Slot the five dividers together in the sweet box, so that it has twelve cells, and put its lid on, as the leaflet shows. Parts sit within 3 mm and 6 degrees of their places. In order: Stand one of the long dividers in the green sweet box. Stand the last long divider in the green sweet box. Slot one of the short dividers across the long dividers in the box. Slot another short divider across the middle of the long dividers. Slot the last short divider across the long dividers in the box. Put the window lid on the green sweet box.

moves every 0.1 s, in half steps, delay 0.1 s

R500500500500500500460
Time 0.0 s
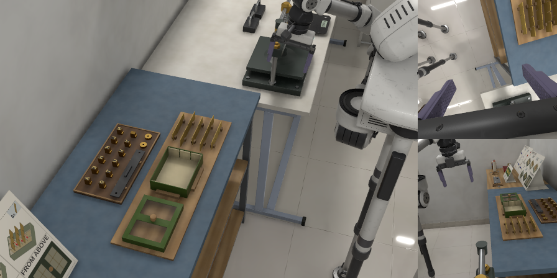C544 R561754593485599493407489535110e646741619

R488500504504496508460
R468498511509488518460
R439498520517476533500
R413496529527466545460
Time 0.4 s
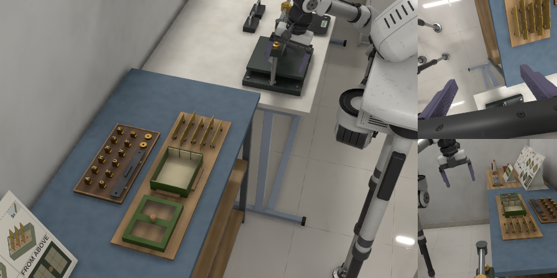C544 R559754594480598495407483531103e645742620

R393494537538456555460e469560533
R383488538548448562460e471572533
R381484538558444562460e469580531
R385480536562446558460e465584529
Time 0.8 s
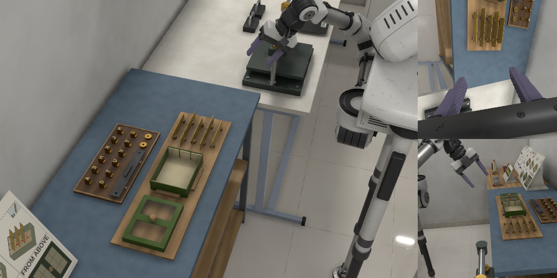C544 R539753601447585507415448496070e639753626

R391480533568448554460e467590525
R399478529572450552465e471594519
R407480523576452550500e472590511
R413480515579456546500
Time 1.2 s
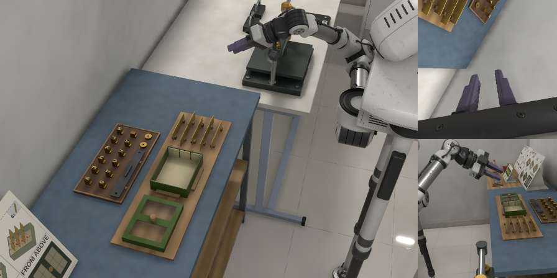C544 R515748609414549514455438436020e632770632

R422484508583460545500
R430486502585464543500e478572497
R438492496589468541500e490564496
R444496490589472541500e492548494
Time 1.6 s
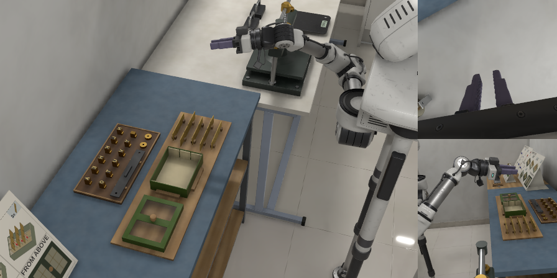C544 R499745610401516507490478403020e627787632

R451502482591476539500e496532496
R457508477591478537500e502504498
R463516473591480535500e512474502
R467522471591482535500e518440507
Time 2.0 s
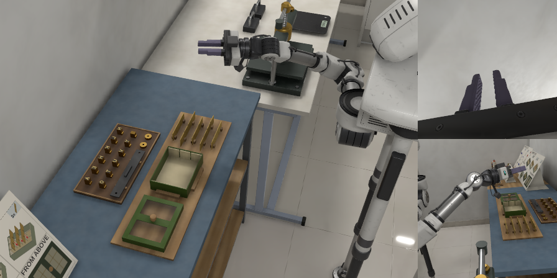C544 R489746607401491491505541409020e626793632

R473530467593482535500
R477534463593482535500
R483540463591482535500
R487548462591480533500
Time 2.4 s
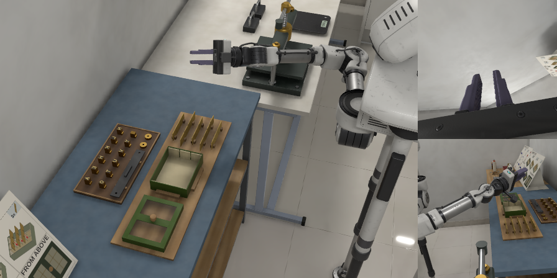C544 R484751601406481472499584446020e627778633

R489554462591478531500
R493558464591478531500e468450501
R497564466591474531500e462452499
R503568468591472531500e460454497
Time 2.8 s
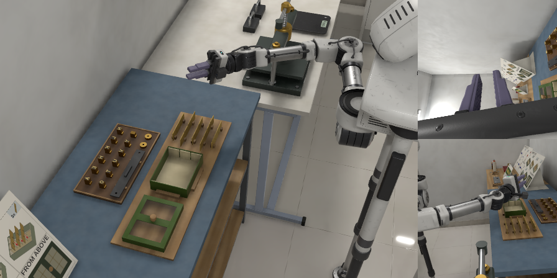C544 R482763593417489445479597513020e622769633

R505574470589466529500
R509574472587464527500
R513580476585458525500
R517582481585454523500
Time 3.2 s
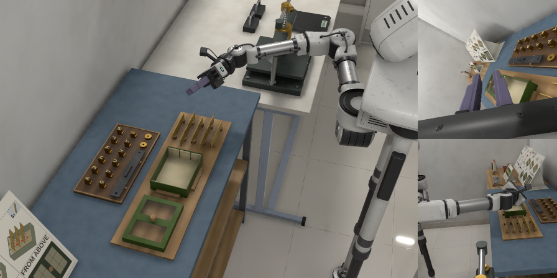C544 R483778587432515428453566558020e614760632

R518580487581450521500e448446484
R522578491578446516500
R524572493570446512500
R524566497562448508500e454476487
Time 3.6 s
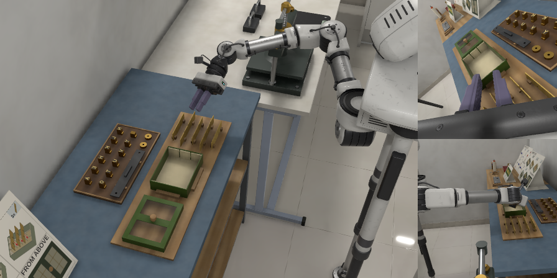C544 R487794584455550426424523561020e604751630

R522556501552456506500e462490491
R520544503540462503500e468496493
R516534502530470501500e476506497
R512526502524476499500e478506497
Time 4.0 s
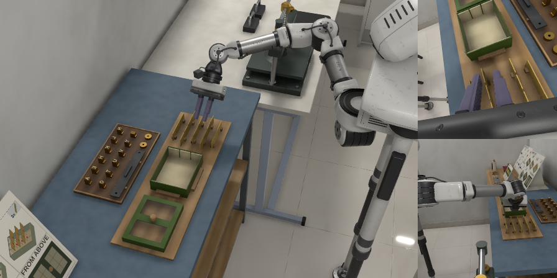C544 R492805584474572435408503539020e597748628

R506516500516484498500e486504498
R502506500e492498498
hold
hold
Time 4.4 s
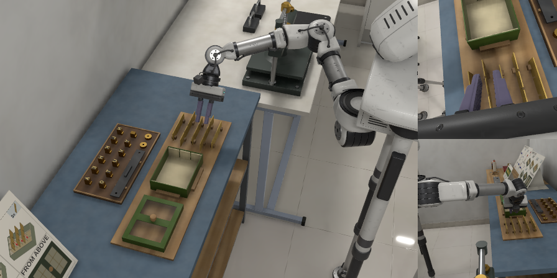C544 R493808584481578440405500531020e593749627

hold
R506512498
R510526498
R514544500
R512554500
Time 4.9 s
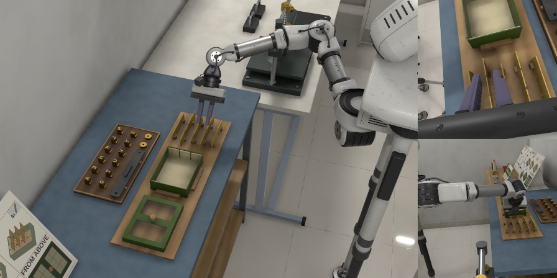C544 R494810584481578440405500531020e594750628

R510558500
R504550500
R502540500
R500530500
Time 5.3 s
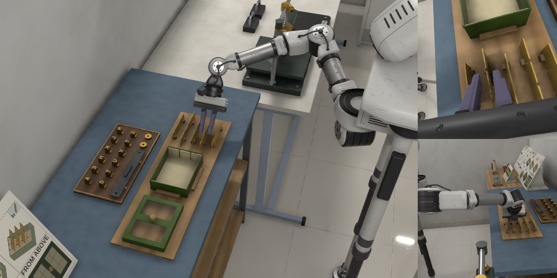C544 R496820584481578440405500531020e595755630

R500516500
hold
R500500500
R500500500500500500480
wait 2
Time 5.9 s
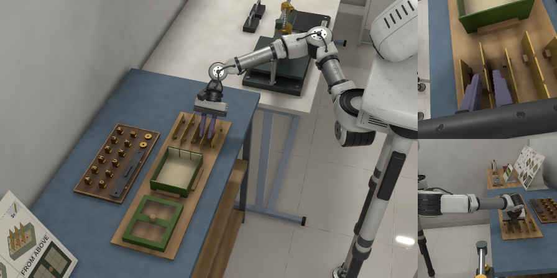C544 R496825584481578440405500531020e594757630

hold
hold
hold
hold
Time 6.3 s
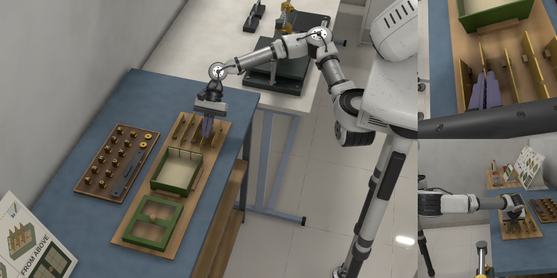C544 R496825584481578440405500531002e594757630

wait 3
R500482500e500484496
R500460500
R498430498
R496416488
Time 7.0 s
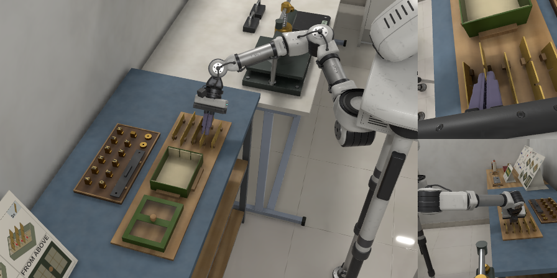C544 R496821584481578440405500531001e594755630

R483426457
R470454423e464486487
R461480401500498500500e446500486
R459494397
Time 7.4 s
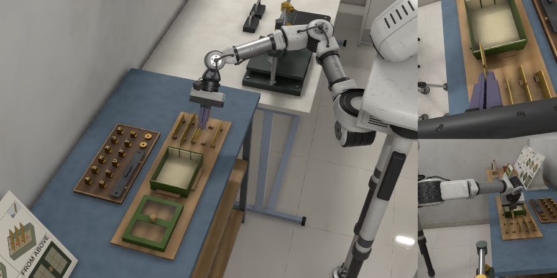C544 R492807576481578440405500531001e592748627

R459498395
R459500395
R459500397e433498470
R461500401e433508470
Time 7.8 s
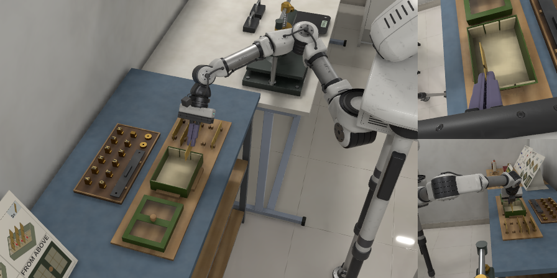C544 R483807552481578440405500530001e578747622

R467506413e441510472
R472514431
R483522459
R493526482
